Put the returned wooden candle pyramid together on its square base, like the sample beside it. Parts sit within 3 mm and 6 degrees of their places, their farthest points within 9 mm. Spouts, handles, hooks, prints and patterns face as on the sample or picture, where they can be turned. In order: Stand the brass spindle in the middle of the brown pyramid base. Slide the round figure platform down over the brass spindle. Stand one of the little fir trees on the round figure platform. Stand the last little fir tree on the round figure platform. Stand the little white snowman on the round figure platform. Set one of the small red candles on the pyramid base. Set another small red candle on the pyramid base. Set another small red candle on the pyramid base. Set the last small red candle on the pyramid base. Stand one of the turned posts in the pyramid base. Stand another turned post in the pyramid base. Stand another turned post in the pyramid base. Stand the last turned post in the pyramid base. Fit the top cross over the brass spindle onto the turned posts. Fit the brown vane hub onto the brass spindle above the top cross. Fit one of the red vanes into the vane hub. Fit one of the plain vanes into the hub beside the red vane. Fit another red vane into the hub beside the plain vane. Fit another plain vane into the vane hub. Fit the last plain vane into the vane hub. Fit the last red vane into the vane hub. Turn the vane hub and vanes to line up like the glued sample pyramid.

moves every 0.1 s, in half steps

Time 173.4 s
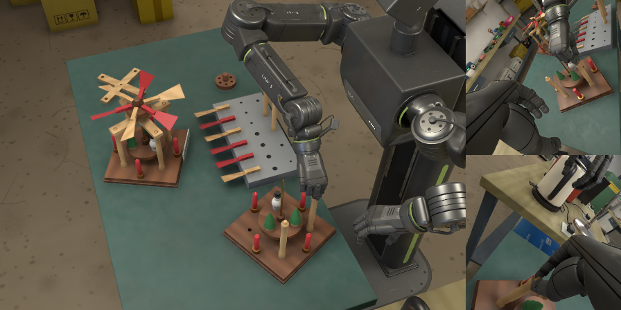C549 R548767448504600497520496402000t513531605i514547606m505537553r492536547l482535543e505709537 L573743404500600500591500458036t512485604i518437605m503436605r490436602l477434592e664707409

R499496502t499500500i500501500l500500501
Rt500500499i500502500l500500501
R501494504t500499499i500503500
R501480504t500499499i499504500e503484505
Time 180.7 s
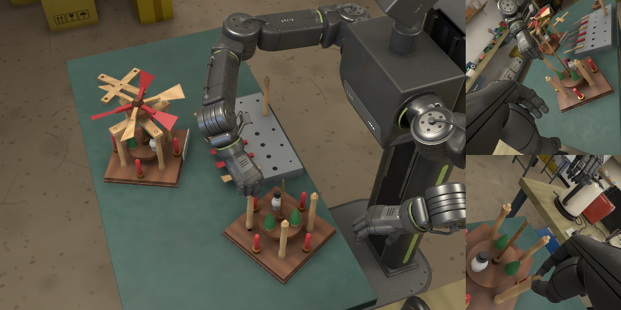C549 R509763447501600500566500425000t513531604i514549605m506538554r491535548l482535544e504719536 L573743404500600500591500458036t512485604i518437605m503436605r490436602l477434592e664707409

R500508508495500497500
R500508508495500497500
R500504506
hold
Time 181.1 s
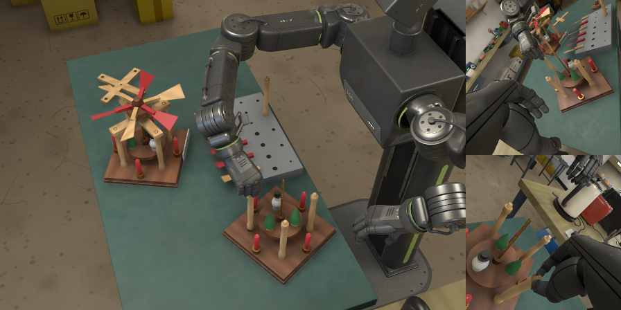C549 R509764448502600498566497425000t513531604i514549605m506538554r491535548l482535544e503720538 L573743404500600500591500458036t512485604i518437605m503436605r490436602l477434592e664707409

Rt502506499i501493498r500501500
hold
hold
hold
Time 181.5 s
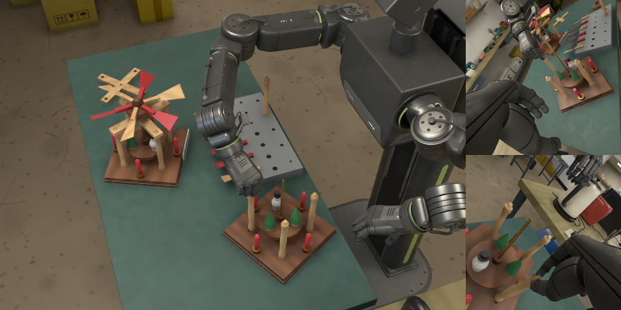C549 R509764448502600498566497425000t514531605i514549605m506538554r491536548l482535544e503720538 L573743404500600500591500458036t512485604i518437605m503436605r490436602l477434592e664707409

R501498504498500501500
hold
hold
Rt500506498
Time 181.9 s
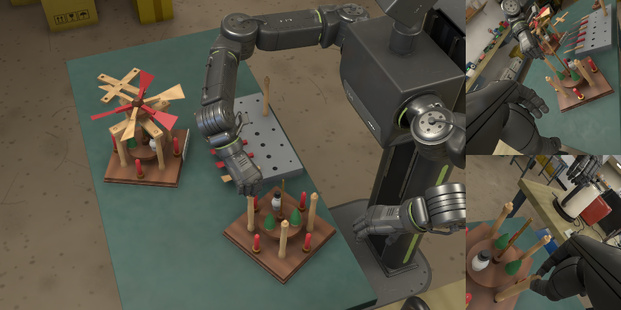C549 R509764448502600497566496425000t514531605i514549605m506538554r491536548l482535544e503720539 L573743404500600500591500458036t512485604i518437605m503436605r490436602l477434592e664707409

hold
hold
R502498501503500503500
R502498501505500505500
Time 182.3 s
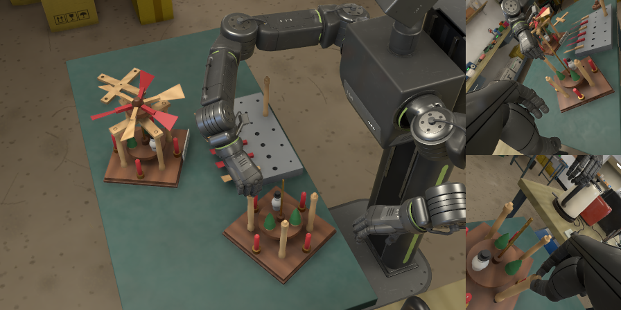C549 R509764448502600497566497425000t514531605i514549605m506538554r491536548l482535544e503720538 L573743404500600500591500458036t512485604i518437605m503436605r490436602l477434592e664707409

hold
hold
R501498502
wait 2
R501502502
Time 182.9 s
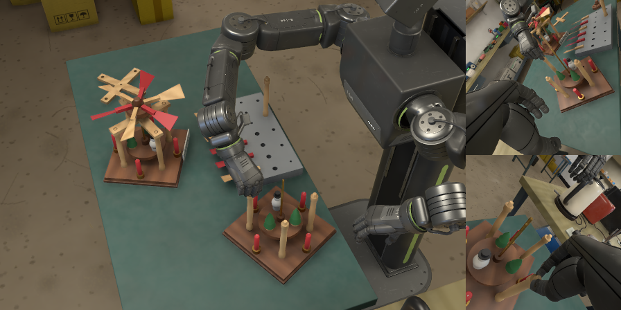C549 R509764448499600499566500425000t514531605i514549605m506538554r491536548l482535544e503719537 L573743404500600500591500458036t512485604i518437605m503436605r490436602l477434592e664707409

R501504502
R501508502
R501508502
hold
